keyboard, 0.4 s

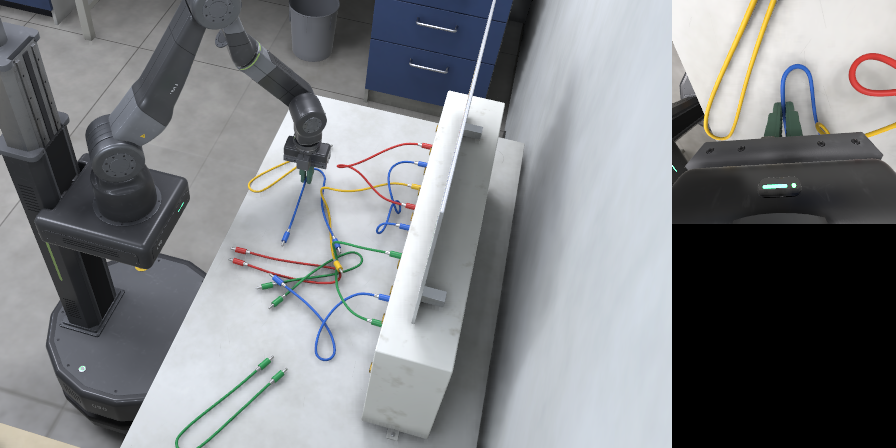R 7 1359 1308, 1 100 5, 97 0 -24, 5. Base. Camera 2190, 5 76 65, 100 -6 0

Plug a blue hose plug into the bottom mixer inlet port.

> z17
